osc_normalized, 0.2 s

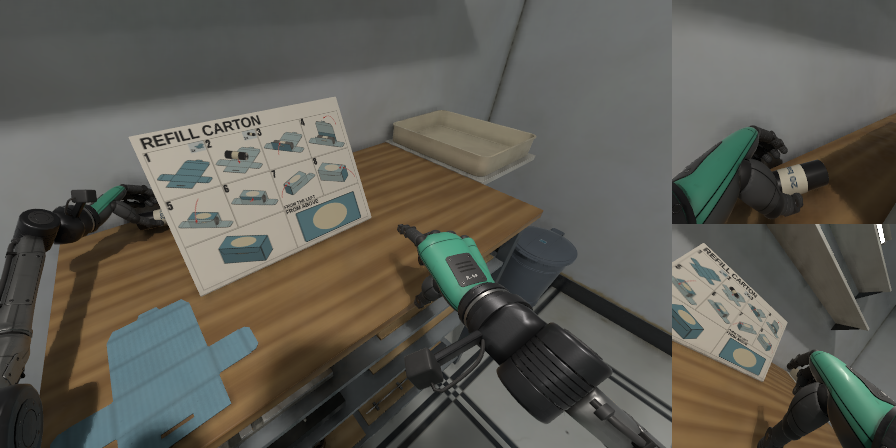R 500 -70 105, 64 23 -74, 69 26 67, 72, tips 15 -12 123, 15 106 123, 6 44 74, -10 40 66, -21 39 60. L 691 509 48, 56 -45 -70, -82 -42 -38, 60, tips 15 -10 125, 21 -84 126, 4 -85 125, -12 -85 122, -27 -86 109. Base. Camera 178 10 427, 79 9 -61, 10 -99 -2

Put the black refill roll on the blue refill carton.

[0.000, 0.000, 0.000, 0.000, 0.000, 0.000, -0.50, 0.000, 0.000, 0.000, 0.000, 0.000, 0.000, 0.000, 0.000, 0.000, 0.000, 0.000, 0.000, 0.000, 0.000, 0.000, 0.020, -0.017, -0.083, 0.000, 0.000, 0.000, -0.17, 0.000, 0.000, 0.000, 0.000, 0.006, 0.000, 0.000, 0.008, 0.000, 0.000, 0.000, 0.000, 0.000, 0.000, 0.000, 0.000, 0.000, 0.000]
